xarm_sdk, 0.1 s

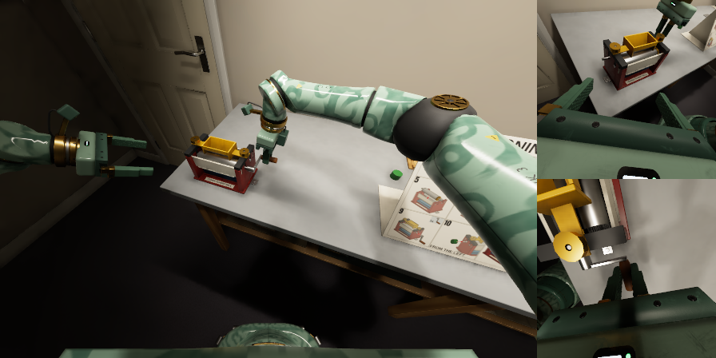R 599 4 91, 5 12 -99, 94 -34 0, 17. L 529 330 159, 44 -72 -53, -86 -51 -1, 110. Base. Head 0 50. Camera 178 -1 486, 64 0 -77, 0 -100 0
right.set_servo_cartesian([599.2, 3.5, 91.0, 179.8, -7.3, 70.4])
right.set_gripper_position(129)
left.set_servo_cartesian([528.7, 330.3, 159.0, -179.0, -57.8, -60.0])
left.set_gripper_position(850)
base.move(0.0, 0.0, 0.0)
head.move(0.1, 50.0)

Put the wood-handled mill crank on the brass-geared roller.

right.set_servo_cartesian([598.8, 5.2, 91.5, 179.9, -7.4, 70.1])
right.set_gripper_position(0)
left.set_servo_cartesian([528.8, 331.0, 158.6, -179.0, -57.8, -59.9])
base.move(0.0, 0.1, 0.0)
head.move(0.1, 49.9)
